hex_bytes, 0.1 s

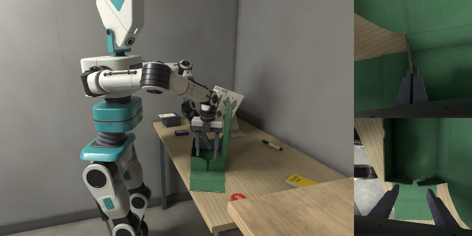R 123 461 946, 0 100 7, 97 2 -26, 67. L 172 542 1197, 46 89 -6, -14 0 -99, 2. Base. Camera 1342, -1 29 96, 100 2 0

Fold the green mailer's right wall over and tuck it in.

76281B7E57FD8089D5AEB8027FE7FB800800800FF4800800800
